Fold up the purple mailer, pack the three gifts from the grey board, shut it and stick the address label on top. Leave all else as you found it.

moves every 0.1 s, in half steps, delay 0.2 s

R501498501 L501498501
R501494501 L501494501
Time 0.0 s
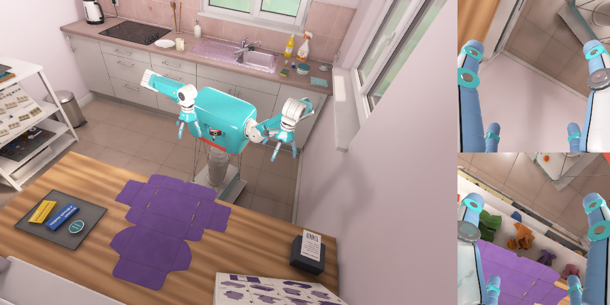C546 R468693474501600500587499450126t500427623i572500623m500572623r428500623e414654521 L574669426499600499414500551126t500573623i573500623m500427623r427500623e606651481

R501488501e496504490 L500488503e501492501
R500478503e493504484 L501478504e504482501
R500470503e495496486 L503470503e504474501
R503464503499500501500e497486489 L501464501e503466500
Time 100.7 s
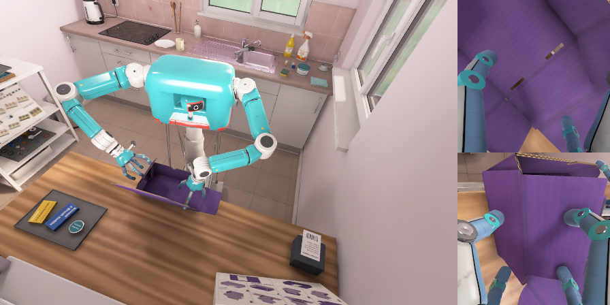C546 R418716420569571483531450419087t500450623i551500623m500551624r450500623e330657477 L479729403476597507522499598126t500596607i559500627m500402607r439500627e558668428

L499498501
hold
Rm500502500
hold
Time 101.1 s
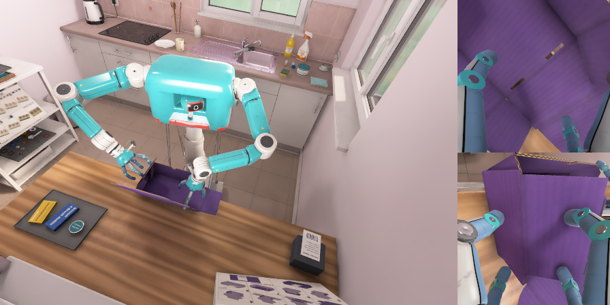C546 R418716420569571483531450419087t500450623i551500623m500551623r450500623e330657477 L479729403476597507522499598126t500596607i559500627m500402607r439500627e558668428

Rm500501500
hold
hold
hold
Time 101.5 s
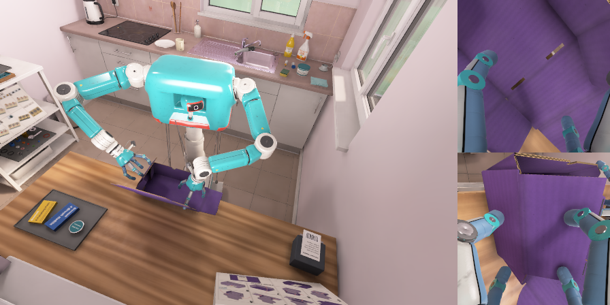C546 R418716420569571483531450419087t500450623i551500623m500551623r450500623e331657477 L479729403476597507522498598126t500596607i559500627m500402607r439500627e557668428

hold
L501500501
hold
L500502503
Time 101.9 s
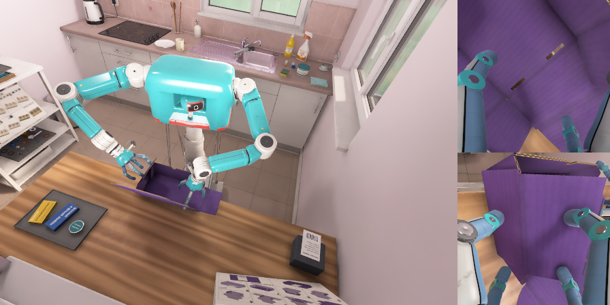C546 R418716420569571483531450419087t500450623i551500623m500551623r450500623e331657477 L479729403476597507522499598126t500596607i559500627m500402607r439500627e557668428

Rm500501501
hold
hold
hold
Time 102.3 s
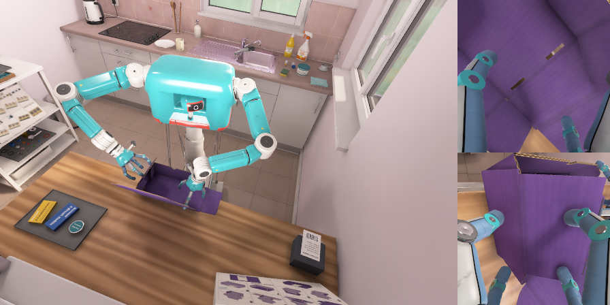C546 R418716420569571483531450419087t500450623i551500623m500550623r450500623e331657477 L479729403476597507522499598126t500596607i559500627m500402607r439500627e558668428

Rm500501500
hold
Lm500506505
hold
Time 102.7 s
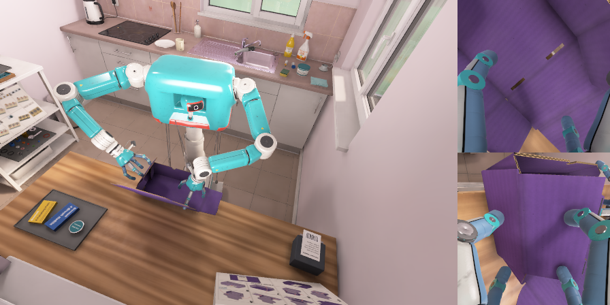C546 R418716420569571483531450419087t500450623i551500623m500550624r450500623e330657477 L479729403475597507522499598126t500596607i559500627m500402607r439500627e558668428

hold
hold
hold
L501498501
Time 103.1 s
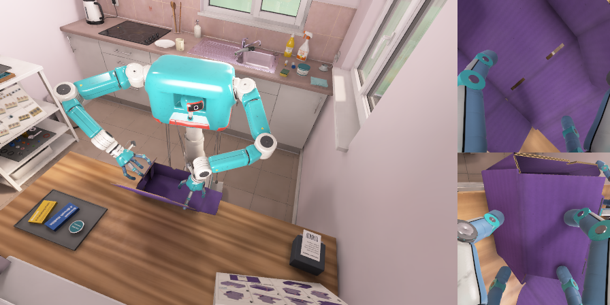C546 R418716420569571483531450419087t500450623i551500623m500550623r450500623e330657477 L479729403476597507522499598126t500596607i559500627m500402607r439500627e558668428

hold
Rm500502499 L500498503
L500496503
hold
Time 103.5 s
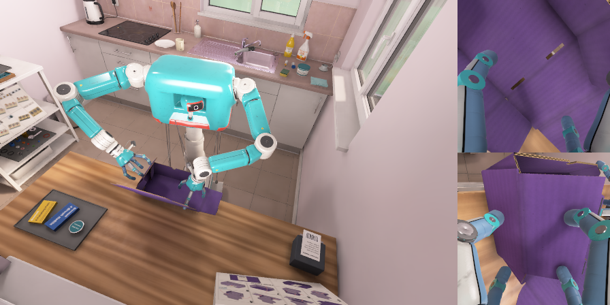C546 R418716420569571483531450419086t500450623i551500623m500550623r450500623e330657477 L479729403476597507522498598126t500596607i559500627m500403607r439500627e558668428

Rm500502500
hold
hold
Lm500502502
L499502501t500501500m500499500
